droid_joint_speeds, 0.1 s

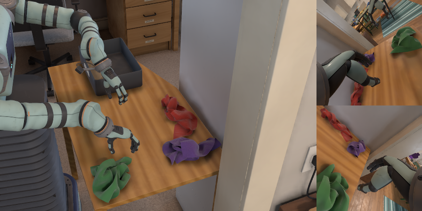R joints 73 109 -86 119 82 -39 52, 440 -430 971, 0 1 -100, 100 0 0, 50, tips 13 8 105, 18 70 105, 4 71 105. L joints 82 15 -65 92 71 -78 65, 449 -170 976, 5 -6 -100, -63 77 -8, 45, tips 13 -11 105, 18 -68 105, 3 -70 105. Torso joints 255. Base. Camera 367 -1332 1877, 16 76 -63, 98 -20 0

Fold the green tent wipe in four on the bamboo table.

[0.00, 0.00, 0.00, 0.00, 0.00, -0.01, 0.01, 0.38, 0.000, 0.000, 0.000, 0.000, 0.000, 0.000, 0.000, 0.000, 0.000, -0.16, -0.30, -0.09, -0.06, -0.73, 0.28, 0.17, 0.53, 0.000, -0.015, 0.000, 0.000, 0.016, 0.003, 0.000, 0.013, 0.000, 0.000, 0.000, 0.000, 0.00]
